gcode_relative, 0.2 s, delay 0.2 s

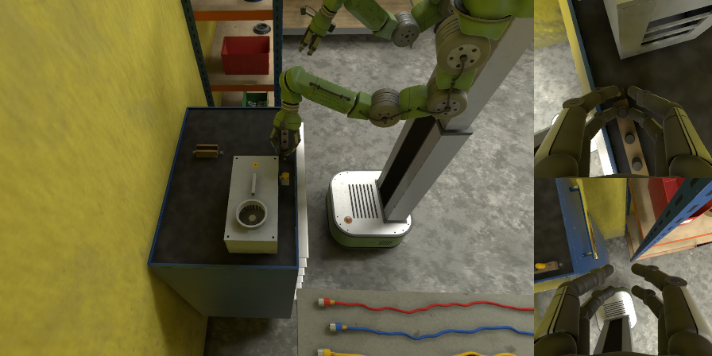R 431 -196 182, 39 -9 -91, -21 -98 1, 24, tips 18 -20 147, 18 20 147, -18 20 146, -18 -20 147. L 524 208 38, 13 40 -91, 95 -31 -1, 12, tips 18 14 146, 18 -14 146, -18 -15 146, -18 15 146. Base. Camera 542 920 926, 4 -55 -83, -100 -2 -3

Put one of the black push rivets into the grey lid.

T1 G91 G1 X0.0 Y0.0 Z0.0 A0.0 B0.0 C0.0 S23.3
T2 G91 G1 X0.0 Y0.3 Z8.4 A0.0 B0.0 C0.0 S0.0
T2 M100 (thumb) 0.0 -3.2 -1.7
T2 M100 (index) 0.0 4.9 -2.0
T2 M100 (middle) 0.0 5.3 -2.1
T2 M100 (ring) 0.0 -4.9 -3.0
